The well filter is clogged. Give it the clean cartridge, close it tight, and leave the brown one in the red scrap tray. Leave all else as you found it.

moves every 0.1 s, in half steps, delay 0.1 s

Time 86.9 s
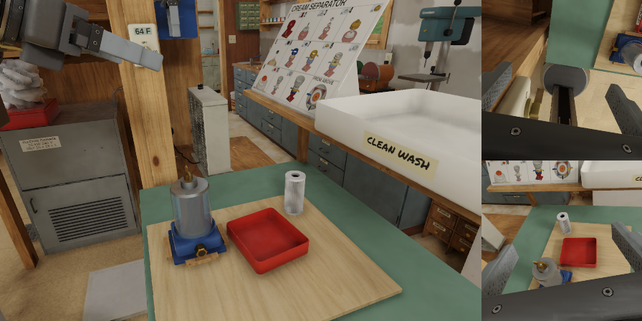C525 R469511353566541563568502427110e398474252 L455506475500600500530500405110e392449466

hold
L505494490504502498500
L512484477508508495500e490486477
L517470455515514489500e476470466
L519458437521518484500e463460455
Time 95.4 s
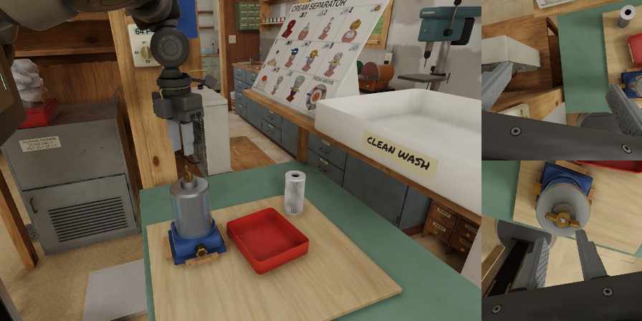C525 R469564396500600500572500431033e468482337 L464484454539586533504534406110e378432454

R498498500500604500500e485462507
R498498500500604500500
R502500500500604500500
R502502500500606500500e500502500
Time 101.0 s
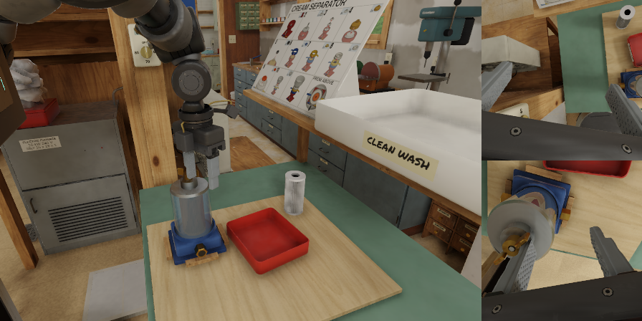C525 R482578387500600500576500435064e468481334 L464483454539586533504534406110e378432454

R470498556500484498500e498492548
R446498528500486498500e494484522
R440498495502486498500e495486488
R448498466500484500500
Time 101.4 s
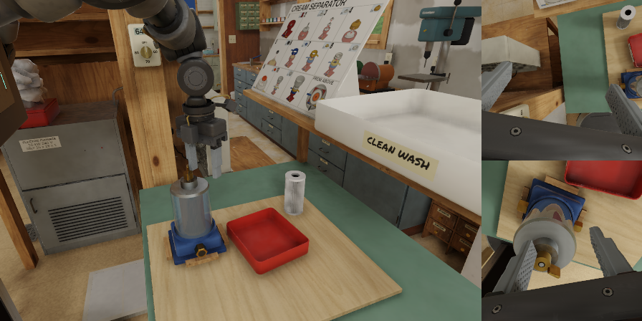C525 R479578397501600500582499443063e467479343 L464484454539586532504534406110e378431454

R476498448500484502500
R510500441500484502500
R539500457500484502500
R561500487500484500500e505516490
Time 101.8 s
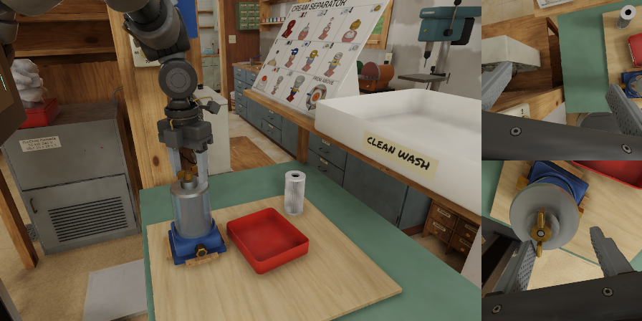C525 R474578389500600500588500453064e467478335 L464483454539586533504534406110e378432454

R563500521500484500500e508520521
R548500550500486500500e508518549
R521498566500486498500
R487498569500484498500
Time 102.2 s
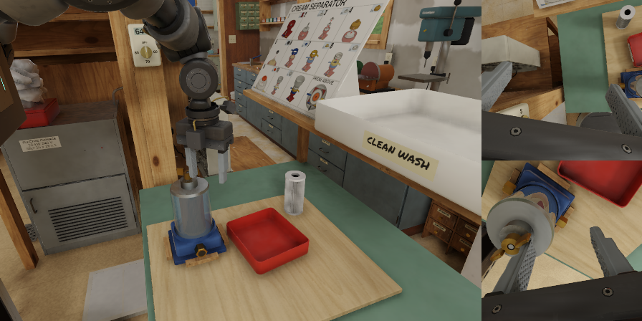C525 R484578391499600501593501463064e468481338 L464483454539586533504534406110e378432454

R458498549500484498500
R441498518500484500500
R443498482500486500500
R459500455502486500500
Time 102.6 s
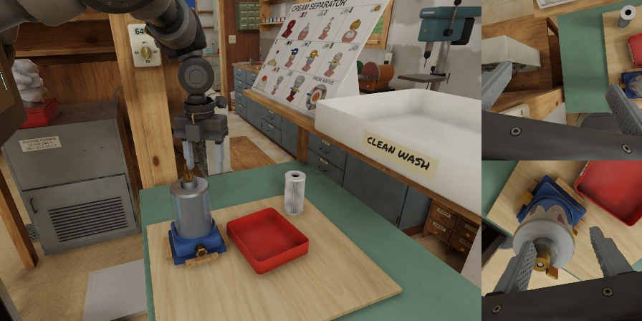C525 R479578400500600500596500473063e468481345 L464484455539586532504534406110e378432454

R490500443502484500500
R524500444500484502500
R549500466498484502500
R560500503500484500500
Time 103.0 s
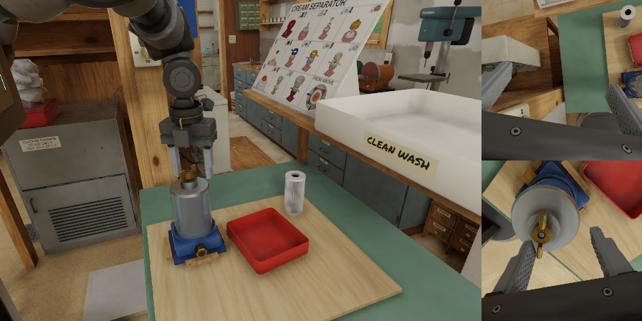C525 R476577391500600501599500484064e468480336 L464483454539586533504534406110e378432454

R553500536500484500500
R534500561500484500500
R503500568500484498500
R469498564500486498500e494490556
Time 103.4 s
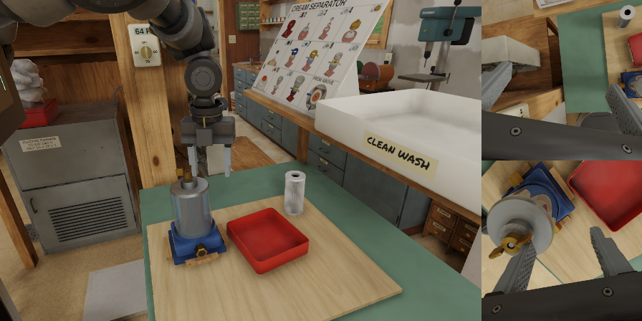C525 R485578395499600500600501495064e468481342 L464483454539586533504534406110e378432454

R449498534500488498500
R442498494
R444502478
R453512484
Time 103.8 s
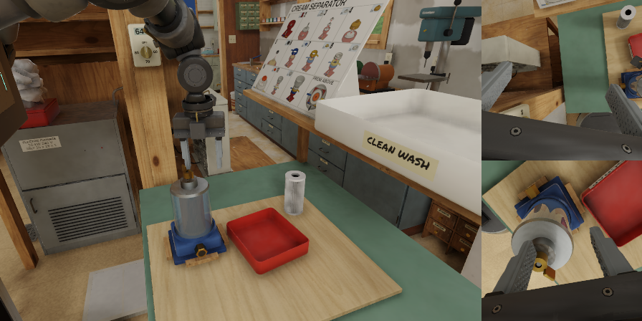C525 R478577402500600500600500504064e467480348 L464484455539586532504534406110e378432454

R467516491
R483512483
R496502480
hold
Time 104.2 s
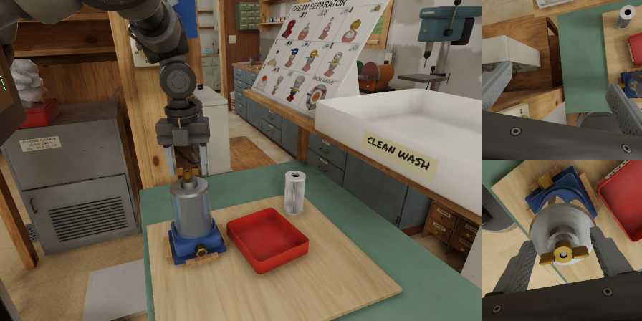C525 R471580399500600501600500503064e467481344 L464483454539586533504534406110e378432454

hold
R500500498
hold
hold
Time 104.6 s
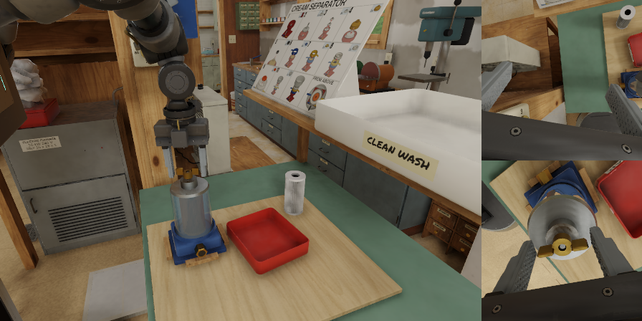C525 R471579397500600501600500503064e468480342 L464483454539586533504534406110e378432454

R500500500
R500500500500500500482
hold
hold
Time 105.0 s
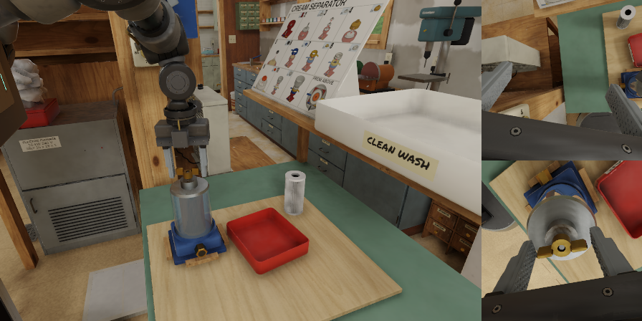C525 R471580397500600501600500503064e468481342 L464483454539586533504534406110e378432454

hold
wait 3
R498498500500500500504
hold
hold
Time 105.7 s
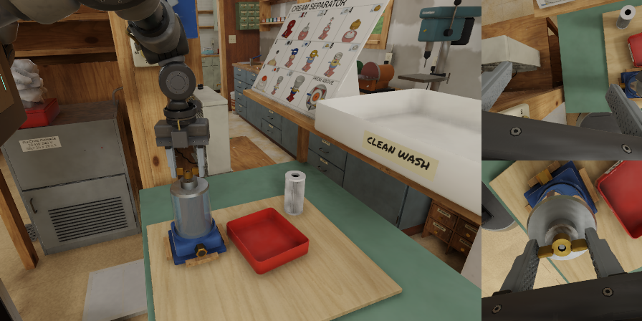C525 R471580397500600501600500503053e468481342 L464483454539586533504534406110e378432454

R500500500
hold
hold
R500496500
R500494500
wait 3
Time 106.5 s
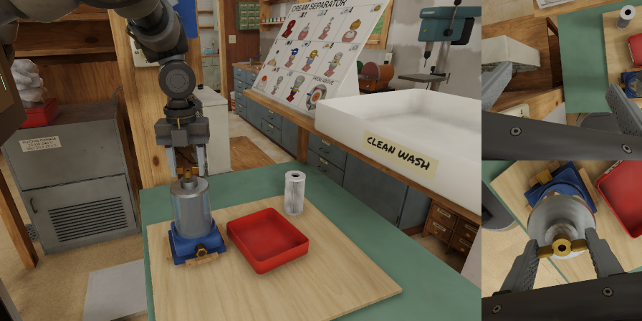C525 R471579397500600501600500503053e467480342 L464483454539586533504534406110e378432454

R500480500
R500458500
R500428500
R500416494
R515452467
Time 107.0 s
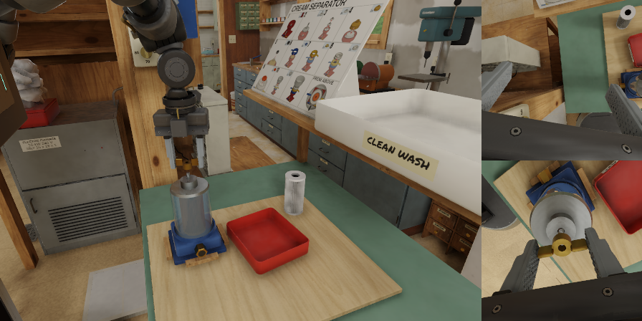C525 R471572397500600501600500503053e466475341 L464484454539586533504534406110e378432454

R529506438e498502448
R538558423e510532445
R540582425e516554447
R537596429e522580446
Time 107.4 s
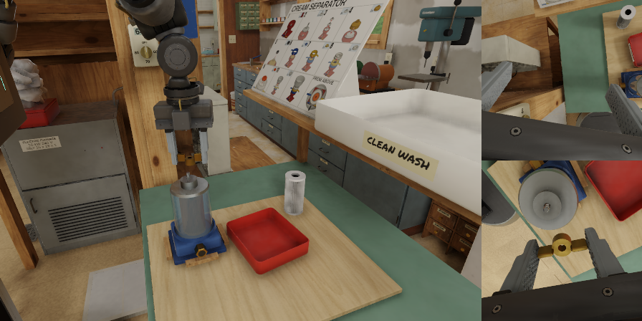C525 R476569387500600501600500503053e465474332 L464483454539586532504534406110e378432454

R535596436e518580447
R531596440e513578455
R526600444e511586463
R524606450e508588469
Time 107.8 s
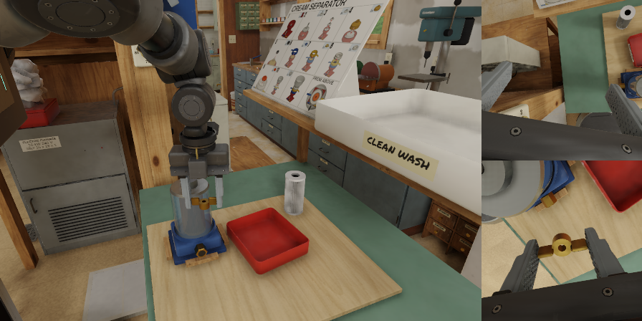C525 R483589374500600501600500503053e469489322 L464484454539586533504534406110e378431454

R521608455
R519608465
R512598477
R505580486e500566498
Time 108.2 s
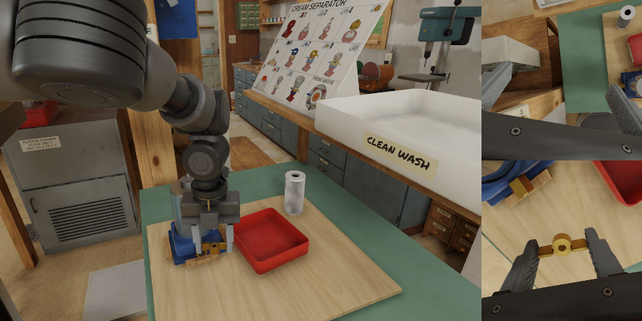C525 R488610365500600501600500503053e470506318 L464483454539586533504534406110e378432454

R500558494e498556496
R500530500e498532498
R500510500e500512500
Re500498500
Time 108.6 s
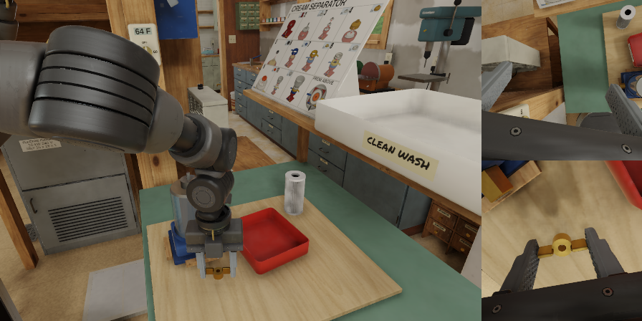C525 R489623363500600500600500503053e470517318 L464484454539586533504534406110e378432454

hold
hold
R506512504
R512524507
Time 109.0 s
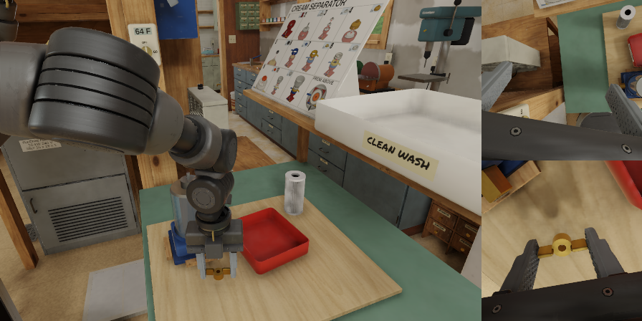C525 R489623363500600501600500503053e470516318 L464483454539586533504534406110e378431454

R510530505
R504524502
R500514500
hold
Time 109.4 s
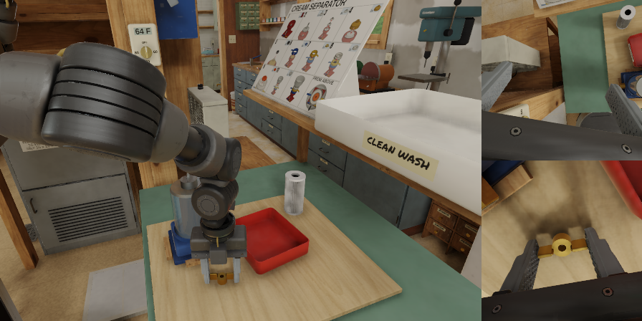C525 R490628364500600500600500503053e471520320 L464484454539586533504534406110e378431454

hold
hold
hold
R500500500500500500515
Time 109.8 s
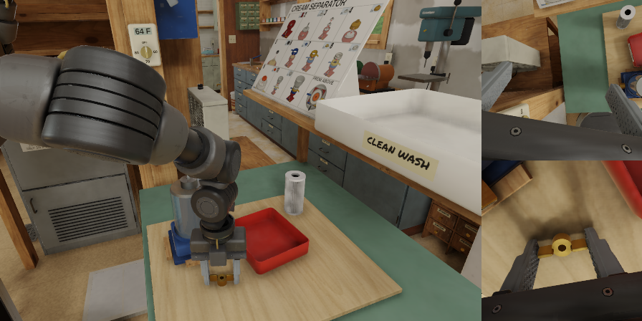C525 R490629364500600501600500503053e471520320 L464483454539586533504534406110e378431454

hold
hold
hold
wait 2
R498478502502500500540
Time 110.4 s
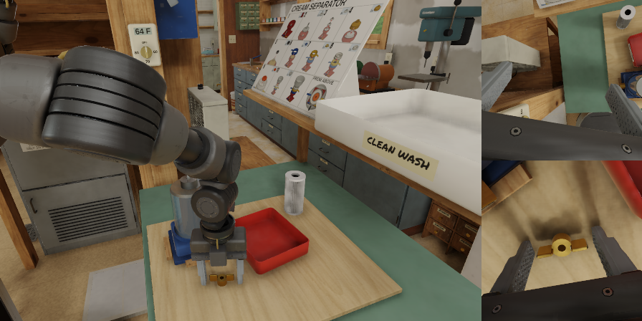C525 R490629364500600501600500503068e471520320 L464483454539586533504534406110e378431454

R496456506506500500540
R487440511516500501540
R477436518528500500537
R470436522536500501500
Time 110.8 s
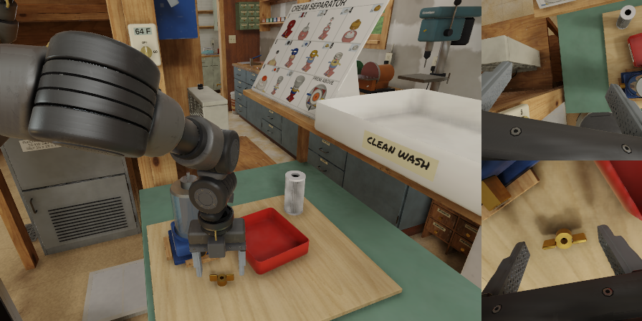C525 R489622365500600506600500503088e470516316 L464484454539586533504534406110e378431454

R468438524540500501500
R470440524540500501500
R470440526540500501500
R470442528540500501500
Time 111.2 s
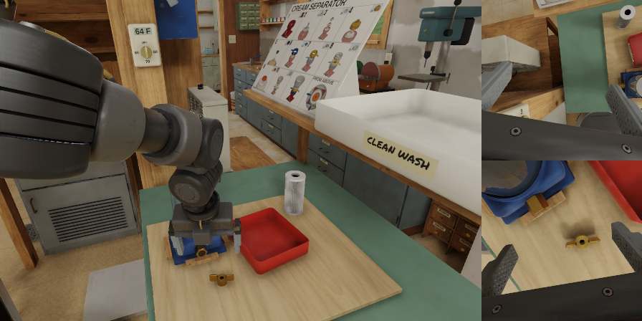C525 R483609370499595531600500503110e463513298 L464483454539586533504534406110e378431454

R468442528540500501500
R468442528540500501500e458504439
R468442530540500501500e460502447
R469446536540500501500
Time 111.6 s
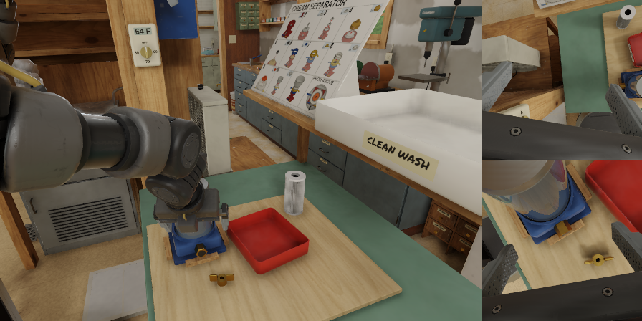C525 R477597375499583555600500503110e455514284 L464483454539586532504534406110e378432454

R468452546540500501500
R473476564534500501500
R480500579524500500500
R490522579514500501500
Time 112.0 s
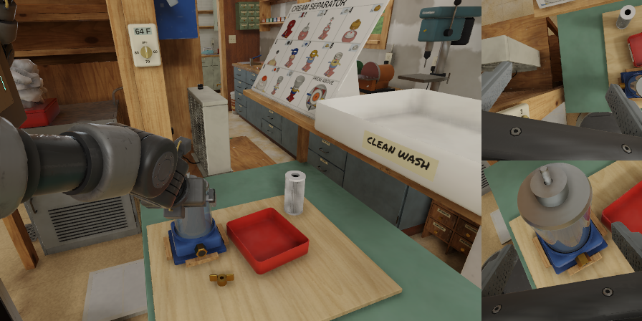C525 R471589384498567575600500503110e451517278 L464483454539586533504534406110e378432454

R497530568
R498530550502500500500
R499522536
R499512518
